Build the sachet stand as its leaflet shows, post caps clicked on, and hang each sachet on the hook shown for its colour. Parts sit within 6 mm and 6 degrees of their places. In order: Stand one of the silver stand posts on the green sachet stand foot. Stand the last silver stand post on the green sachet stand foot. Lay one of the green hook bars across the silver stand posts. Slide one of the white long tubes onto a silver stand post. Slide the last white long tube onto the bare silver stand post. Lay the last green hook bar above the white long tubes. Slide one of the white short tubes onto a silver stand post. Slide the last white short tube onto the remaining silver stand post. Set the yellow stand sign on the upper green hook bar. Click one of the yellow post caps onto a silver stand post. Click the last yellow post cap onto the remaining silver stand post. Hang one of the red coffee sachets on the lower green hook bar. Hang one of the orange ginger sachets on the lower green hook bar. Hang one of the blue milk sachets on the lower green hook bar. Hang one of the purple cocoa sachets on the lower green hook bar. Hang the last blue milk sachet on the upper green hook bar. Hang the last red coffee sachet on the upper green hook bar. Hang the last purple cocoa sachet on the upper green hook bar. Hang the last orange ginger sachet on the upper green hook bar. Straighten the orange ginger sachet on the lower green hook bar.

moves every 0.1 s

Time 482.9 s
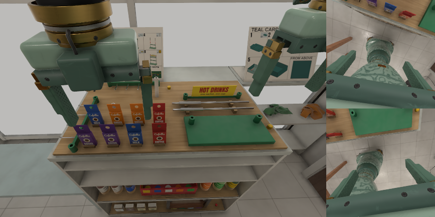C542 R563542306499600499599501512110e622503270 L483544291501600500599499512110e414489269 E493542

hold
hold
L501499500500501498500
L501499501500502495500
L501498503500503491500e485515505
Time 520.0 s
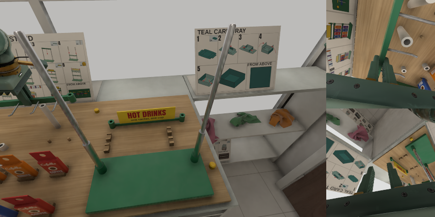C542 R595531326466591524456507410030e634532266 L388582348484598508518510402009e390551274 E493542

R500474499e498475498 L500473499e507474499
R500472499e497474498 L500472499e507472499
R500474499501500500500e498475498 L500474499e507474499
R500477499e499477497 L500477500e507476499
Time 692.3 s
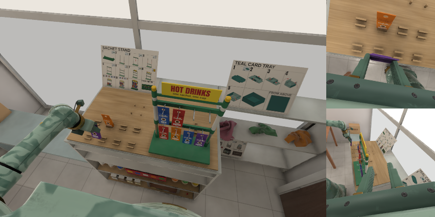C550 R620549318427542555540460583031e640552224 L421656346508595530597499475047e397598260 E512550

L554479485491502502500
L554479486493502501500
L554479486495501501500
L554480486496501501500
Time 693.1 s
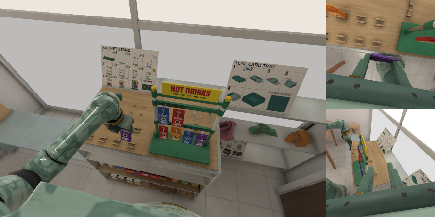C550 R620548318427542555540460583031e640552224 L465640335505598519596500472047e416605272 E512550

L555482488503499499500
L555482488504499498500
L555482488505499498500
L555482489506499498500
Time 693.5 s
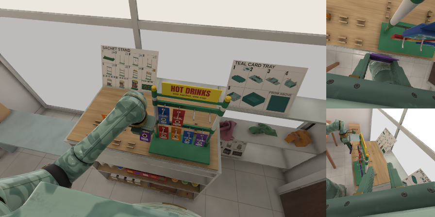C550 R620548318427542555540460583031e640552224 L488633330507597524596500474047e432608275 E512550

L555482490507499498500
L555482490509499497500
L555482490510498497500
L555483490511498497500
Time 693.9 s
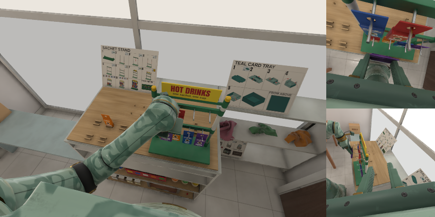C550 R620549318427542555540461583031e640552224 L511625326508593535597501476047e450609276 E512550

L553483491511498497500
L544486493510498497500e527492505
L533489495508499497500
L518495497505500498500
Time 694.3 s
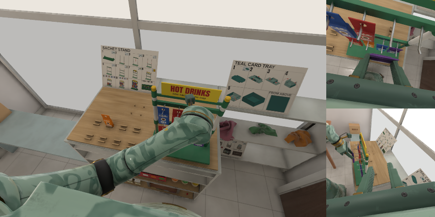C550 R620549318427542555540461583031e640552224 L530620323510587549598501479047e463606277 E512550

L506498499
hold
hold
hold
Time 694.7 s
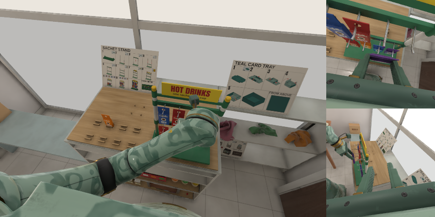C550 R620549318427542555540461583031e640552224 L532619323511586550598500479047e464606278 E512550

hold
hold
L498500499
hold
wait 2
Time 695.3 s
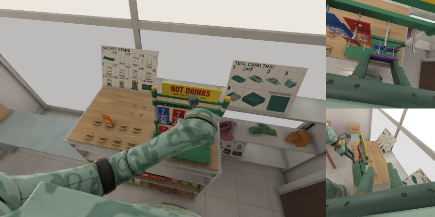C550 R620549318427542555540460583031e640552224 L531619323511586550598500479047e463606278 E512550

L502501509
L504503517501499500500
L505505520
L504505517
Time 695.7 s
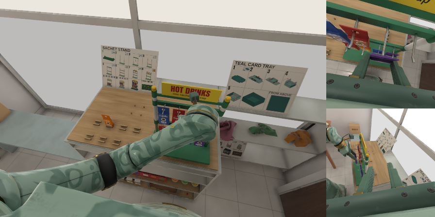C550 R620549318427542555540460583031e640552224 L533621328510586550598501480047e464604281 E512550

L503502517
L503501518e499491515
L502501515e499491514
L501502511500500500510
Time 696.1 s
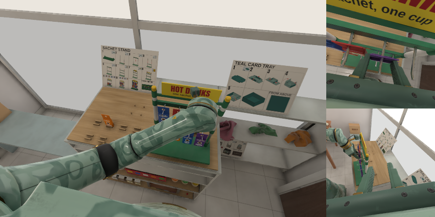C550 R620549318427542555540460583031e640552224 L534622335510586551598501480047e464601287 E512550

L501502505500500500504
hold
L500499499
hold
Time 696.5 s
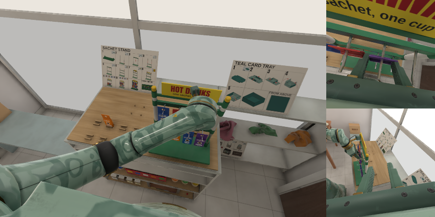C550 R620549318427542555540460583031e640552224 L534623337510586551598501480051e464600288 E512550

hold
hold
hold
hold
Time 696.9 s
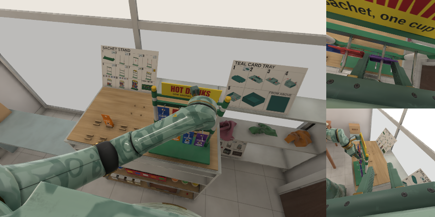C550 R620549318427542555540461583031e640552224 L534622337510586551598501480051e464600288 E512550

hold
hold
L498486492
L496473483
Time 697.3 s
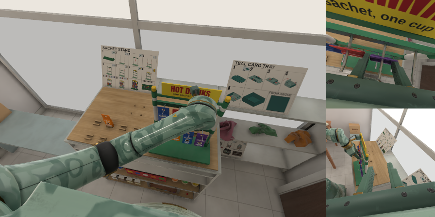C550 R620549318427542555540461583031e640552224 L534621335510586551598501480051e464600287 E512550

L493471478
L489479479499500501513
L478497482496500501500
L466515487494500502500e479515484
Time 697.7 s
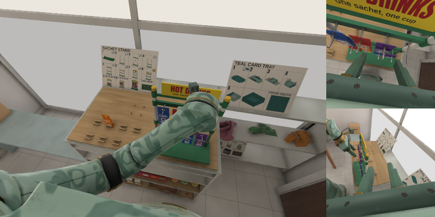C550 R620549318427542555540460583031e640552224 L529613327511587549598500479064e466605279 E512550

L455527495493500502500e461514491
L449530502494501502500e451510496
L447530508495501502500e446505499
L447529512495500501500e445500502
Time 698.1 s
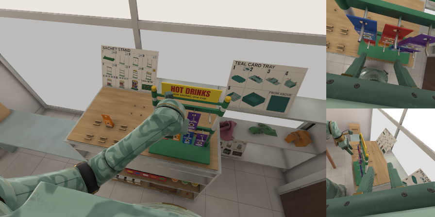C550 R620549318427542555540460583031e640552224 L510624327509591541597501478064e448609276 E512550

L448526517496500501500
L448524519497500501500
L447522521498500501500
L447521522
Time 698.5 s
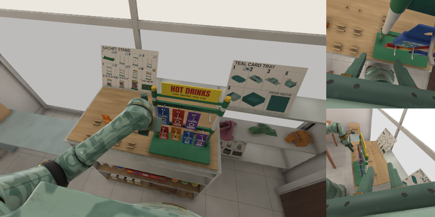C550 R620549318427542555540460583031e640552224 L488635335508593537598500478064e426606277 E512550

L448520523
L448518524
L448518524
L448518525
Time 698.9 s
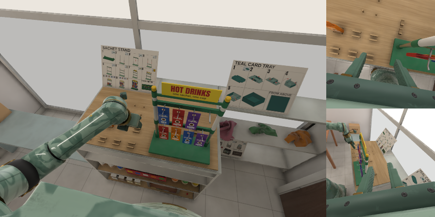C550 R620549318427542555540460583031e640552224 L467643345508593536598500478064e410600275 E512550

L448518525502500500500
L448518525503499499500
L449519525503499499500
L449519525504500499500
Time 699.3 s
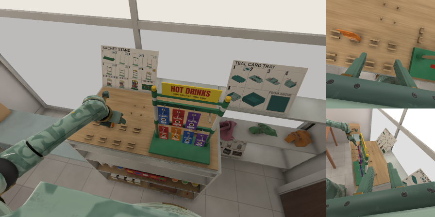C550 R620549318427542555540460583031e640552224 L445650356509592539598500479064e400594274 E512550

L450521524505500499500
L452522522505499499500
L459520517505499499500
L470516512505499500500
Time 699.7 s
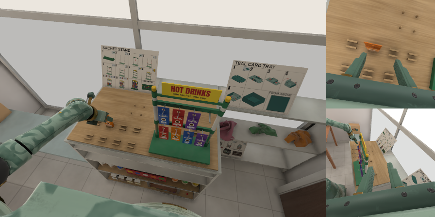C550 R620549318427542555540460583031e640552224 L426659365510589545598499480064e397592274 E512550

L484510506503500500500
L495504501
hold
hold
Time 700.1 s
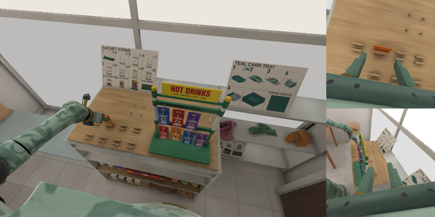C550 R620549318427542555540460583031e640552224 L421662367510587548598500480064e397591274 E512550

hold
hold
L501500500
hold
L501500500
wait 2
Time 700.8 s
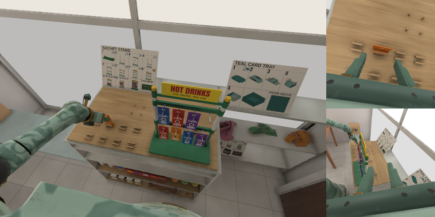C550 R620549318427542555540460583031e640552224 L422662367510587547598500480064e397592274 E512550

hold
L501511506
L502522512
L503526514
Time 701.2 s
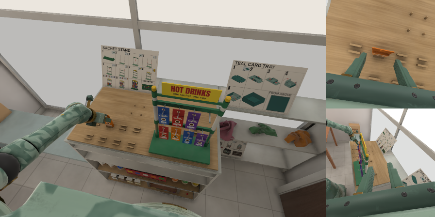C550 R620549318427542555540460583031e640552224 L422668370510587547598499480064e401593277 E512550

L503522512
L502516509
L501511506
L500506502
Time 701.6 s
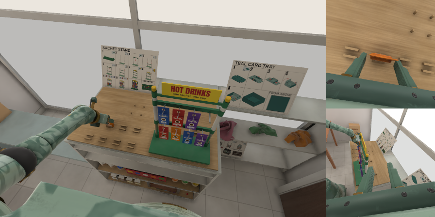C550 R620549318427542555540460583031e640552224 L423674373511588547598499480064e408595282 E512550

hold
hold
L500500500500500500478
hold
L500499500
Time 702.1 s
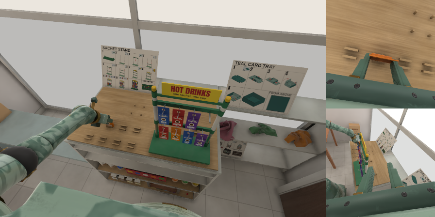C550 R620549318427542555540460583031e640552224 L423674374510587547598499480047e409596282 E512550

hold
L499498499
L499489499500500500494
L501479499
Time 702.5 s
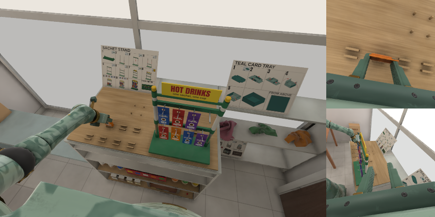C550 R620549318427542555540461583031e640552224 L423671373510587547598500480047e408595281 E512550

L509474494498501500500
L518475488496501500500
L529474481495502501500
L537471476494502501500
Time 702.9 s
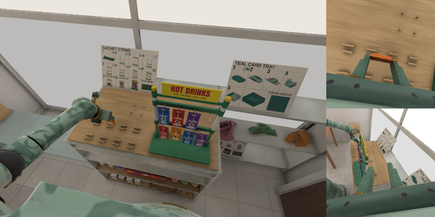C550 R620549318427542555540460583031e640552224 L432661368510590543598500478047e403594278 E512550

L542470472494503501500
L544471472494503501500
L544474471494502501500
L546475472494502501500
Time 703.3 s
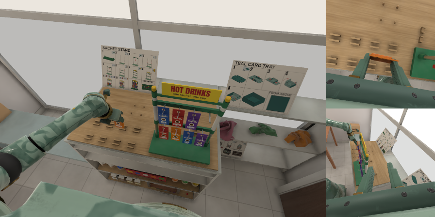C550 R620549318427542555540460583031e640552224 L449649356509593535597500475047e402594277 E512550

L547476472495502501500
L547477472496502501500
L547478472496501500500
L549479472497501500500
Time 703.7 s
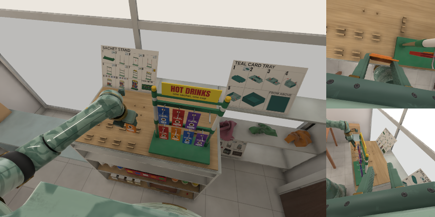C550 R620549318427542555540460583031e640552224 L468640345509595530596500473047e408597280 E512550

L550480473498501500500
L551481474498501500500
L551482475
L551483476500500500500
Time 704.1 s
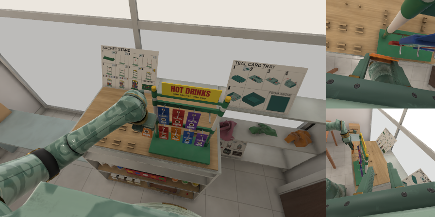C550 R620549318427542555540461583031e640552224 L489632334509595529596500472047e422601283 E512550

L552484477501500500500
L553485479502499500500
L553486480503499499500
L554487482504499498500
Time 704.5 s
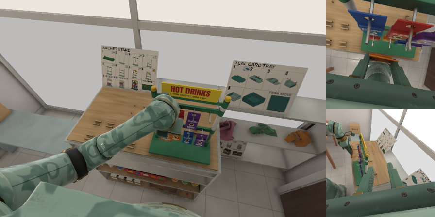C550 R620549318427542555540461583031e640552224 L511626325509594532596501473047e442604285 E512550

L554488485505498498500
L555488487506498498500
L555488490507497498500
L554489492508497497500
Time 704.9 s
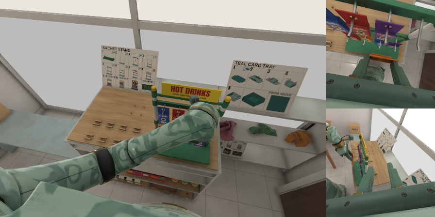C550 R620549318427542555540460583031e640552224 L534622321509591540597501477047e463603284 E512550

L546490495507498497500e535485504
L535493498506498498500e525486506
L518496500
L505499500501500499500
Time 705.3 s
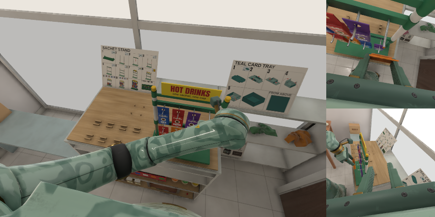C550 R620549318427542555540461583031e640552224 L546619320509588547598501479047e474598285 E512550

hold
hold
hold
L500500500
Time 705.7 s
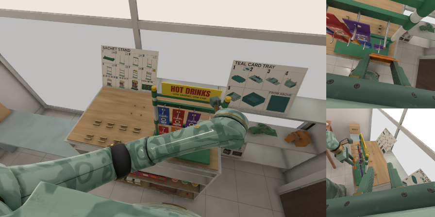C550 R620549318427542555540460583031e640552224 L546619320510588547598500479047e474598285 E512550

L501501505
L502502513501500500500
L503504518
L503505517
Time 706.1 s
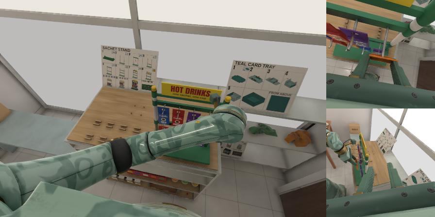C550 R620549318427542555540460583031e640552224 L547621325509588547598501479047e474596288 E512550

L503504516500500500500
L504502517
L504501516
L503501513
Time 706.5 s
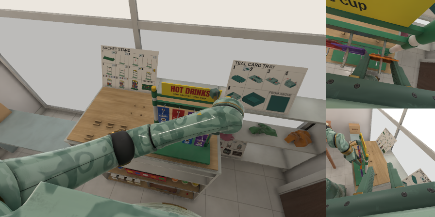C550 R620549318427542555540460583031e640552224 L549622332509588547598501480047e475592292 E512550

L501502508500500500510
L500501503500500500504
hold
hold
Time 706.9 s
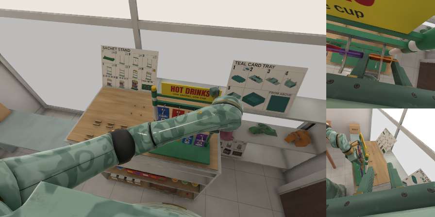C550 R620549318427542555540460583031e640552224 L549622333509588547598501480051e475591293 E512550

L499500500
hold
hold
hold
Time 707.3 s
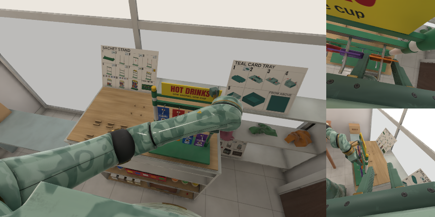C550 R620549318427542555540461583031e640552224 L549622333509588547598501480051e475591293 E512550

hold
hold
L499499499
hold
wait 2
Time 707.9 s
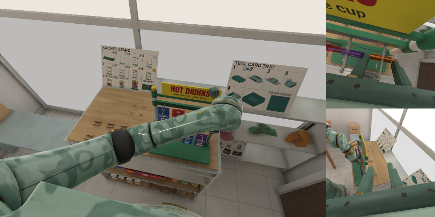C550 R620549318427542555540460583031e640552224 L549622333509588547598501480051e475591293 E512550

L498488494
L497477488e502502497
L496472486
L493475490502500500500
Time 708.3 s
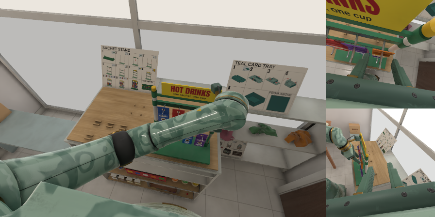C550 R620548318427542555540460583031e640552224 L548613329510588547598501479051e476592292 E512550

L484480502504501499500
L474484513507501499500
L464485519509500498500e466505511
L459484519509500498500
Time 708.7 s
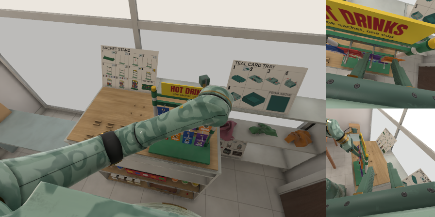C550 R620549318427542555540461583031e640552224 L536607334512582556598500478051e468595293 E512550

L463486515506499499500
L471490510503498500500
L484495505
hold
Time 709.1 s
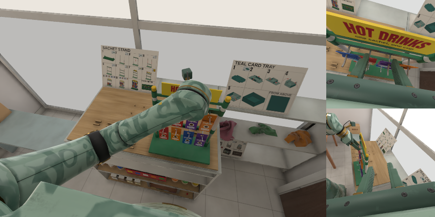C550 R620549318427542555540460583031e640552224 L526603338512579560598501479051e458596294 E512550

hold
hold
L501500507
L503500513
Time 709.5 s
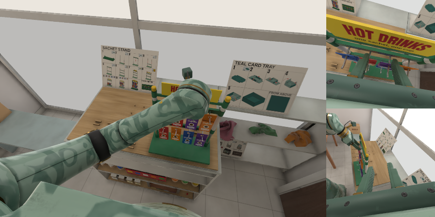C550 R620549318427542555540460583031e640552224 L527603340512579560598501480051e458596295 E512550

L503500514
L503500511
L502499508
L501499507e497494507
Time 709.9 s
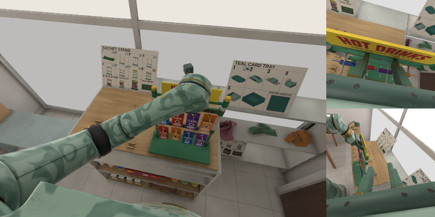C550 R620549318427542555540460583031e640552224 L528603344512579560598501480051e458593298 E512550

L501499507
L501499507
L501500504
hold
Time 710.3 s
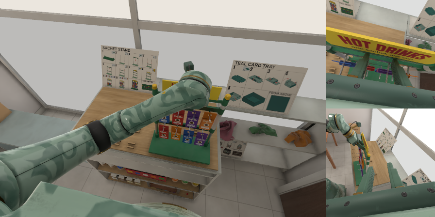C550 R620549318427542555540460583031e640552224 L529603346512579560598501480051e458591300 E512550

hold
hold
L499500498
L498500495
L498500493
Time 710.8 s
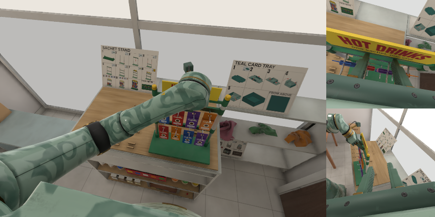C550 R620549318427542555540461583031e640551224 L528603345512579560598501480051e458592299 E512550

L498500493
L498500491
L498499491
L499499493
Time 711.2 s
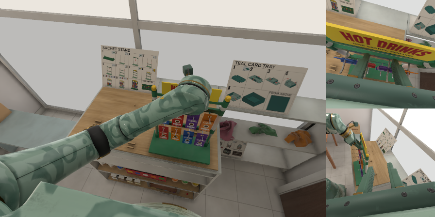C550 R620549318427542555540460583031e640552224 L527603342512579560598501480051e458594297 E512550

hold
hold
hold
L497493488
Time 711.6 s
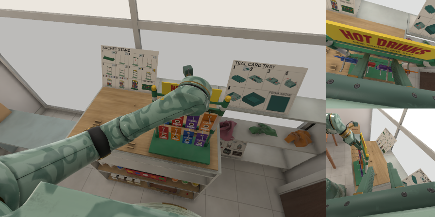C550 R620549318427542555540461583031e640552224 L527603341512579560598501480051e458594297 E512550

L494487475500500500517
L492492467e506517477
L493502465501500500524
L493513469
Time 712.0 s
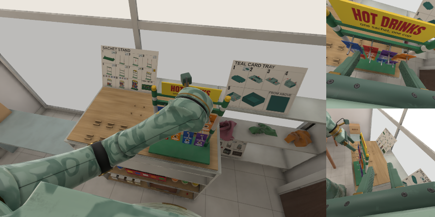C550 R620549318427542555540460583031e640552224 L525601328513579560598501479090e460601289 E512550

L494518476
L496514486
hold
hold
